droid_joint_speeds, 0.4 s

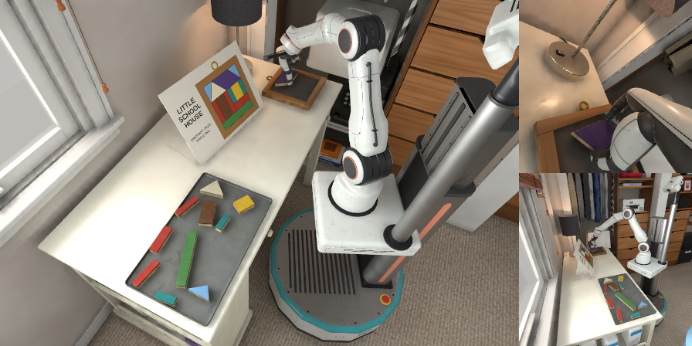R joints 67 25 100 -47 28 32, 274 -635 834, -20 -4 -98, 22 -97 0, 44, tips 22 21 177, 22 109 178, 9 64 89, -14 60 80, -31 60 72. Torso joints 404. Base. Camera 388 651 1760, 0 -61 -79, -100 -3 3

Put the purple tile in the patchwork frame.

[0.00, 0.03, 0.04, -0.13, -0.07, 0.17, 0.79, 0.000, 0.000, 0.000, 0.000, 0.000, 0.000, 0.000, 0.000, 0.000, 0.000, 0.000, 0.000, 0.000, 0.000, 0.000, 0.000, 0.000, 0.000, 0.000]
